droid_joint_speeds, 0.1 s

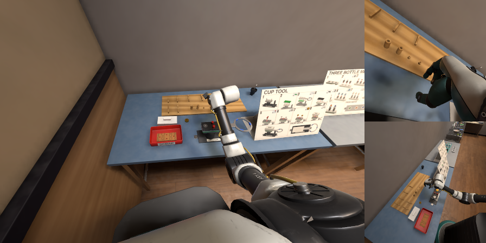R joints 25 17 92 5 -82 18, 553 -367 109, -1 0 -100, 94 -33 -1, 22, tips 15 21 124, 15 73 125, 6 44 74, -10 41 64, -22 39 59. Torso joints 444. Base. Head -15 50. Camera 67 -24 663, 62 -17 -77, -26 -97 0

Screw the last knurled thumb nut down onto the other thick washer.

[0.49, -0.19, -1.18, -0.29, 0.66, 0.03, 0.76, 0.000, 0.000, 0.000, 0.000, 0.000, 0.000, 0.000, 0.000, 0.000, 0.000, 0.000, 0.000, 0.000, 0.000, 0.000, 0.000, 0.000, 0.000, 0.00, 0.00, 0.00]
